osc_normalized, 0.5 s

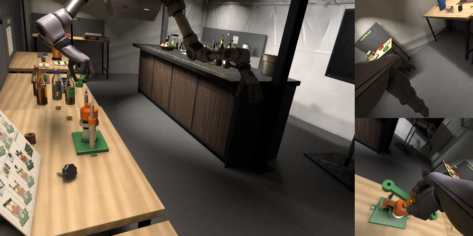R 440 -340 287, 1 1 -100, 23 97 1, 24, tips 16 29 124, 22 69 125, 5 67 124, -12 43 55, -28 40 51. L 592 424 231, 0 0 -100, -100 0 0, 96, tips 15 12 123, 26 -105 124, 5 -106 125, -16 -106 122, -40 -102 103. Base. Camera 1541 -477 548, -82 46 -35, 45 89 11

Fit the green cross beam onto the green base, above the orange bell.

[0.150, 0.146, -0.135, 0.005, 0.004, 0.309, 0.81, 0.000, 0.000, 0.000, 0.000, 0.000, 0.000, 0.000, 0.000, 0.000, 0.000, 0.000, 0.000, 0.000, 0.000, 0.000, 0.000, 0.000, 0.000, 0.000, 0.000, 0.000, -1.00, 0.000, 0.000, 0.000, 0.000, 0.000, 0.000, 0.000, 0.000, 0.000, 0.000, 0.000, 0.000, 0.000, 0.000, 0.000, 0.000, 0.000, 0.000]
